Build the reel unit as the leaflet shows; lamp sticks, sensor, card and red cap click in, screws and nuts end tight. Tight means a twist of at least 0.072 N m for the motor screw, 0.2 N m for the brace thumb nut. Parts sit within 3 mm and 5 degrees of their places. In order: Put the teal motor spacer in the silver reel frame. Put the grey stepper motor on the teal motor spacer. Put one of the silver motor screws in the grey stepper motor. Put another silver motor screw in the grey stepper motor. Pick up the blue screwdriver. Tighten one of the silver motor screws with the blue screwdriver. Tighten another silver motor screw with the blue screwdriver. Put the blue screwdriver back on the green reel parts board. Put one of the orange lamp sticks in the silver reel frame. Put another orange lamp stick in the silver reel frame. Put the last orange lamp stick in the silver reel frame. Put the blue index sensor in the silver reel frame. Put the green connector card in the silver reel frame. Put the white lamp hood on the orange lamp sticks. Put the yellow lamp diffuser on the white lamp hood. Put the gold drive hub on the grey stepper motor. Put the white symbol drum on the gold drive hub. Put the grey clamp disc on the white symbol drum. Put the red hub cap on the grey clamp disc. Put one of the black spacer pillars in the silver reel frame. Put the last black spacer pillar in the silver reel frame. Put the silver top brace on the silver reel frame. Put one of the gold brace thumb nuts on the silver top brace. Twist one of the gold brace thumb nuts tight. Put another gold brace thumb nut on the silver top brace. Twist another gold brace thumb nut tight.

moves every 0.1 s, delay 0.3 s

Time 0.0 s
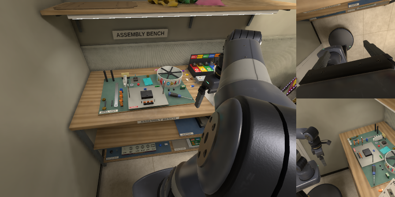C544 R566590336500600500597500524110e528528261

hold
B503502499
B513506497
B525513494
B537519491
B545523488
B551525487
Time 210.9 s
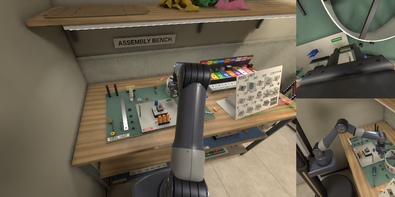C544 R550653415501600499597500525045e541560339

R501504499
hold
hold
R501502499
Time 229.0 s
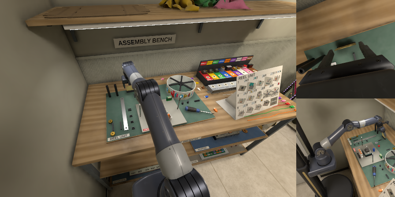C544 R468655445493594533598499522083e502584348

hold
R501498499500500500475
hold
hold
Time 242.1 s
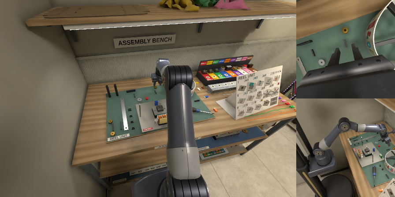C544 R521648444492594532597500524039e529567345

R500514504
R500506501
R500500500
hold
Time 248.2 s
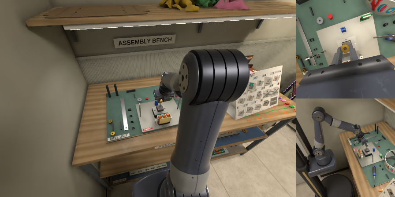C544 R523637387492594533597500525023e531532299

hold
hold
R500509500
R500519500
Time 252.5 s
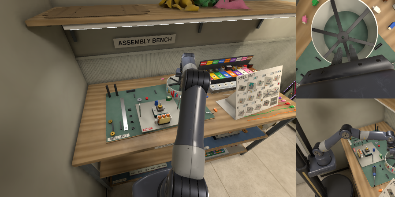C544 R569642441507597525596500473023e548570345

hold
R499499499
hold
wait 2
R500505499
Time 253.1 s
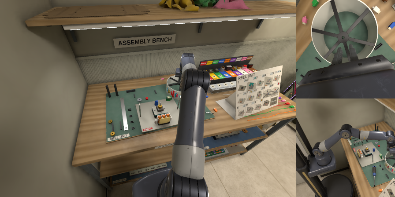C544 R568642441508597525596499472023e547570345

R500512499
R500516499
R500515499
R500512499
R500508499
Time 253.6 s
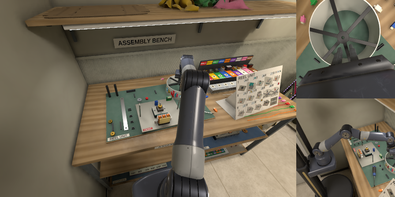C544 R568646441508597525596499472023e547571345

R500504499
hold
hold
R500499499500499500477
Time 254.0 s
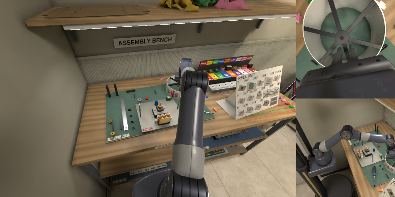C544 R568651441508597525596499472023e548572346

hold
hold
hold
hold
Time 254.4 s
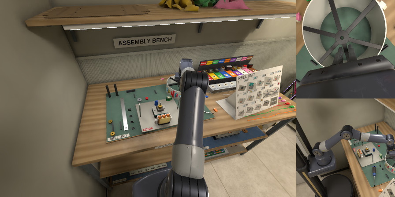C544 R568651441508597525596499473014e548572347

hold
R499487499
R499473499
R500457499
R500446498
R496440493
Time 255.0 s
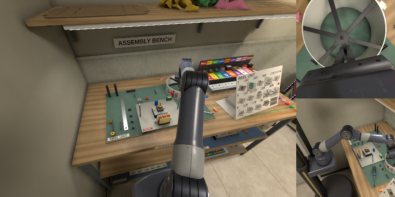C544 R568651441508597525596499473011e547572346

R490441486
R481451474
R473463462
R466474453
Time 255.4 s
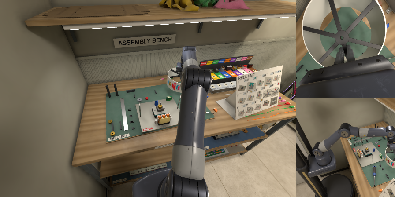C544 R567628440507597525596500473011e547566343

R463484450
R463489449
R463489449
R463489449
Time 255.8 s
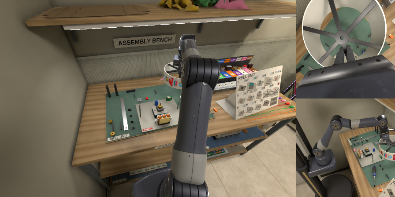C544 R557612426508596525596499473011e540549327

R462488449
R463489448
R463493449
R468509456
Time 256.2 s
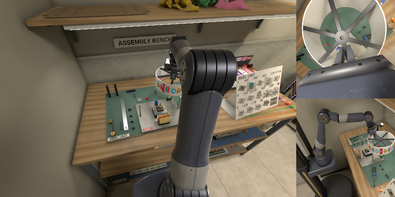C544 R540607404508596526596499473011e534535306

R474529465
R485544481
R495549493
R500541499500501501500
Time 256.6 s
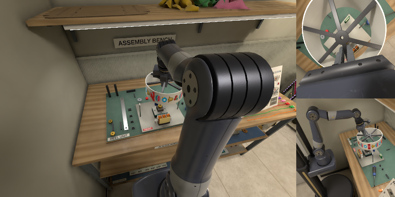C544 R525606383508596526596499473011e531529287

R501527500
R501513499
hold
hold
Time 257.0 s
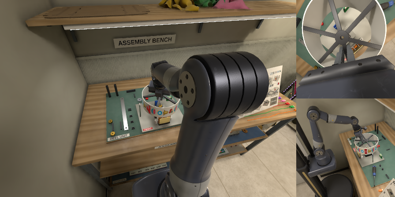C544 R521625378507597525596500473011e529530289

R500499500
hold
hold
R501500500
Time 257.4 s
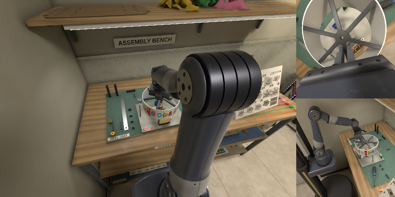C544 R521629378507596525596500472011e529530291

hold
hold
R501499500
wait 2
R501507500
R501515500500499499500
R501520500
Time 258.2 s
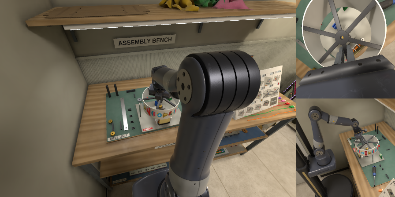C544 R521629378507597525596500472011e529530291

R501520499
R501517499
R500510499
R500507499
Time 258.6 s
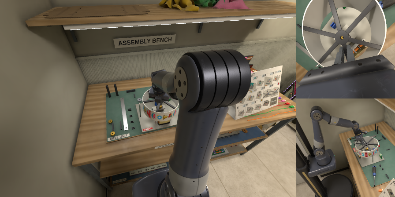C544 R521636379508597525596499473011e528531295

R501504499
R500502499
hold
hold
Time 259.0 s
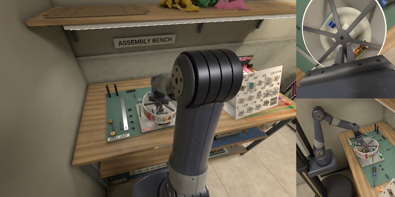C544 R521641378508596525596499473011e528532298

R500506499
R500512500
R500512500
R500509499
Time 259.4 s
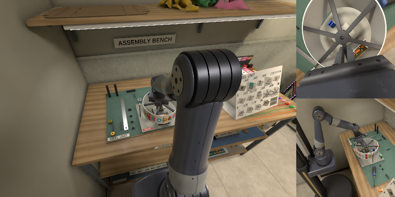C544 R521641378508596525596499473011e528532298

R500506499
R500504499
R500502499
hold
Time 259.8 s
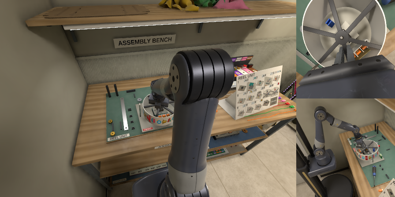C544 R521646378508596525596499473011e527533301

hold
R500500499500500501510
hold
hold
R501500500
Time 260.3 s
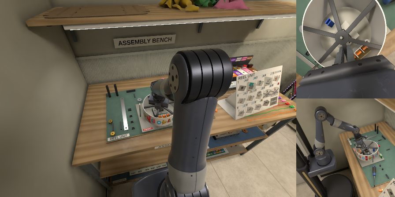C544 R521647379508596525596499473011e527534302

hold
hold
hold
R500488500
R500476500
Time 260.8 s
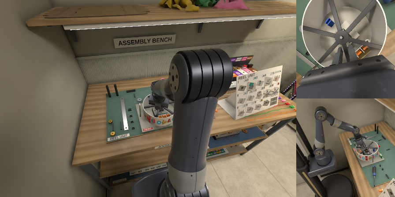C544 R521647379507596525596500473021e527534302

R497464503499499500500
R492460510498496499528
R480474525495491499500
R469495538492487499500
R464507545491484499500
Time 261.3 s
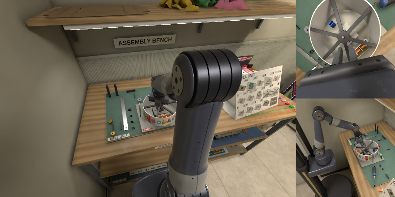C544 R521641379507597525596500473021e528532297

R462509546492483500500
R463509546492484501500
R464511545492484501500
R467518541493485501500
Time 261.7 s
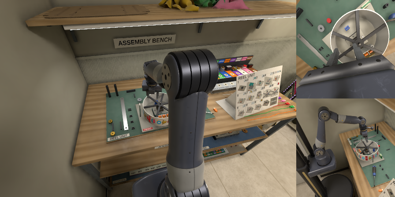C544 R509633393505599516600496491049e523538310

R470528537494486502500
R479537525496491502500
R490540514499495501500
R497532505
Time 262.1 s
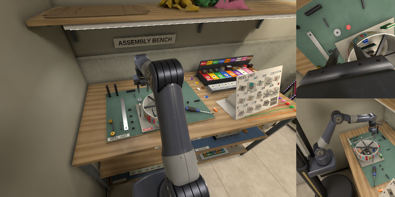C544 R494639412502600504599497515049e515555332

R500523501
R501512499
R501503499500500500500
hold
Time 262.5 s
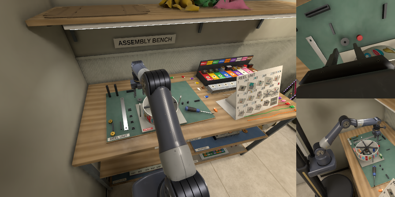C544 R488655420500600500597500525049e510569343

hold
hold
hold
hold
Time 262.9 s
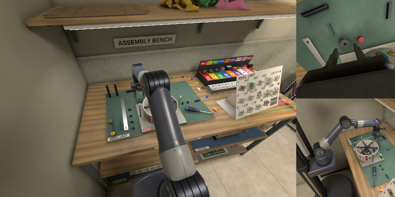C544 R488658420500600500597500525049e510570343

hold
R501499499
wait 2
R500506500
R499514500
R499518500
R500517499
R500514499
R500509499
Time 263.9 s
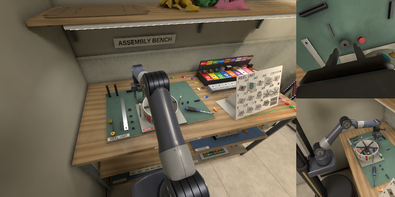C544 R487661420500600500597500525049e510572344

R500504499
R501501499
hold
R501499499500500500475
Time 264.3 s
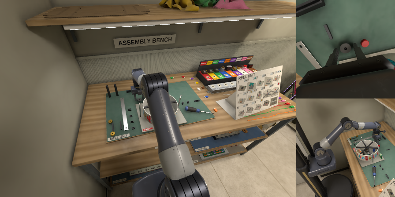C544 R487667420500600500597500525049e509575345

hold
hold
hold
hold
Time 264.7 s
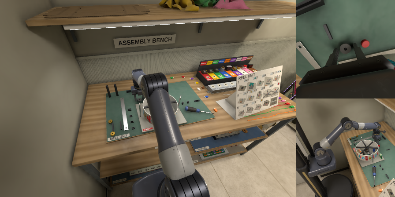C544 R487668420500600500597500525047e509575346

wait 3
R501490500
R501479500
R500466499
R501457498
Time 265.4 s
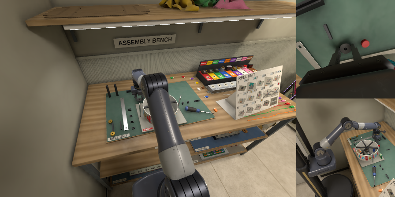C544 R487668420500600500597499525035e509575346

R506450494500501500500
R514451488500503500500
R526461477500505500500
R536474467499507500500
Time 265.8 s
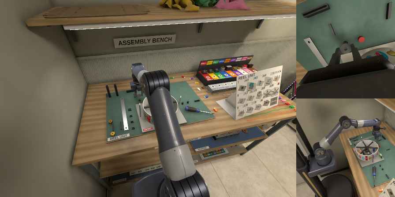C544 R487654420500600501597499525035e510569342

R541484463499508500500
R543489461500509500500
R543491461500509500500
R542492462500508500500
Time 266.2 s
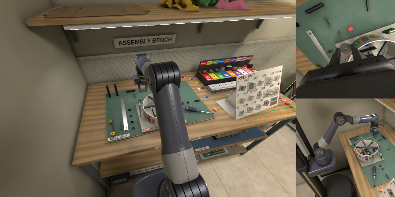C544 R497638411500600500598500518035e517555332

R539495465500508500500
R531499471499507500500
R519507482
R507514494
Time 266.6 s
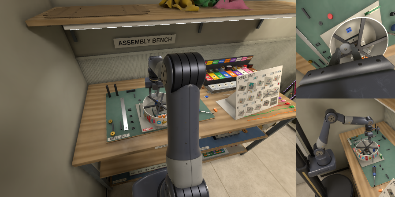C544 R515634394500600501600500505035e526541317

R500512499
hold
hold
R501499500
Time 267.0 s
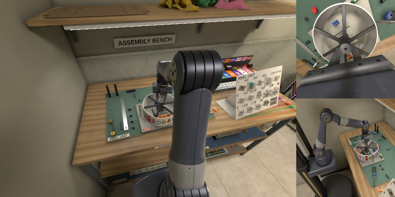C544 R524636386500600500600500498035e529538313

hold
R500501500
R500503499
R500504499
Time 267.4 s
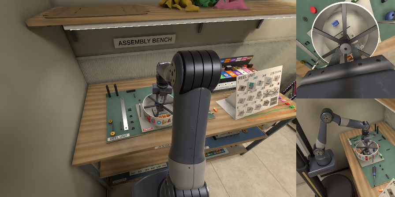C544 R524638387500600500600500499035e529539313

R500504499
R500504499
R500504499
R500504500
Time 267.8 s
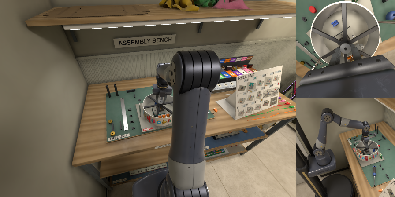C544 R524640387500600500600500499035e529539313

R500505499
R501505499
R501504499
R500504499
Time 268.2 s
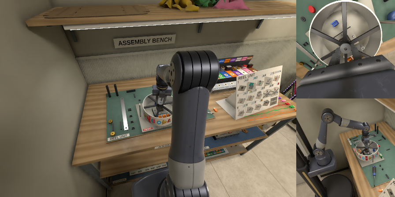C544 R524642387500600500600500499035e529539314

R500504499
hold
hold
R500501499500500500510
